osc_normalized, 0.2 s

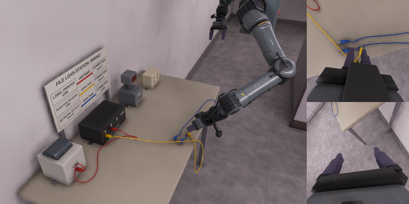R 269 -266 1007, -5 62 -78, 92 -27 -27, 94. L 177 623 854, 58 -19 -79, -44 -89 -11, 24. Base. Camera -46 1593 1708, 34 -74 -58, -91 -41 0

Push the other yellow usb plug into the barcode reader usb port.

[0.000, 0.000, 0.000, 0.000, 0.000, 0.000, -1.00, -0.014, -0.029, -0.023, -0.122, 0.038, -0.121, 0.49, 0.000, 0.000, 0.000]
